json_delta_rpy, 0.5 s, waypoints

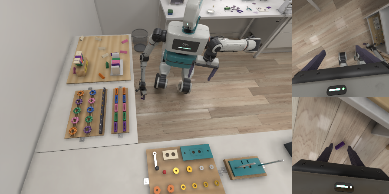R 176 -342 43, 0 0 -100, -81 -59 0, 62. L 423 123 804, 0 0 -100, 0 -100 0, 128. Base. Camera 1161 -121 1532, -55 -10 -83, -21 98 2

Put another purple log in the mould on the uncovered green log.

{"right": {"position": {"x": -1.5, "y": 3.0, "z": 0.0}, "rotation": {"roll": -0.2, "pitch": -0.1, "yaw": 33.2}}, "left": {"position": {"x": 0.1, "y": 0.0, "z": 0.2}}, "base": {"forward": 0.1, "left": 0.0, "turn_left": 0.0}}
